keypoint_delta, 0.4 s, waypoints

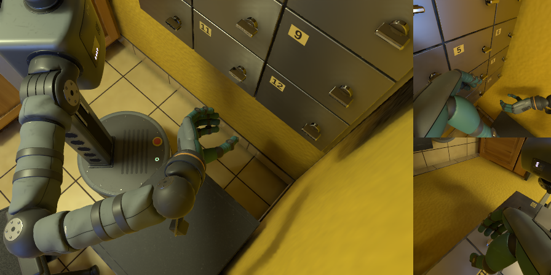R 45 610 247, 77 40 49, -63 41 66, 42, tips 15 19 124, 21 75 125, 4 76 125, -12 76 122, -27 78 109. L -138 297 412, 17 77 -61, -96 0 -27, 96, tips 15 12 123, 21 -106 124, 4 -107 125, -13 -107 122, -28 -104 102. Camera 1139, 2 93 36, 100 -2 0

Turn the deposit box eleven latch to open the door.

R503519525489511523486438544t500499500i500500500m500500500r500500500l500500500 L500500500
